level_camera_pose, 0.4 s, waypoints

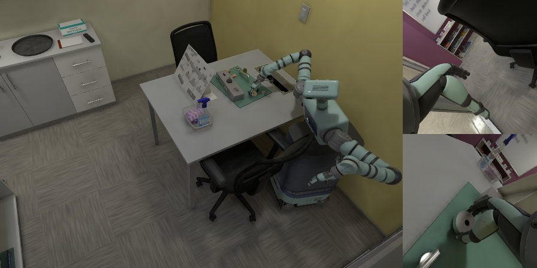R 444 1408 1667, 0 100 0, -86 0 -50, 50, tips 13 9 104, 20 71 106, 5 71 105. L 649 1265 762, 0 100 0, 99 0 16, 81, tips 13 10 103, 18 -89 104, 3 -89 105. Base. Camera 1440, 2 75 66, 100 -2 0
R611852667500600500414500450050t500500500i500500500m500500500 L662816440500600500599500516081t500500500i500500500m500500500 B500500500

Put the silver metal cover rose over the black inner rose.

R583830681500600500410500457035t500512499i500494500m500493499
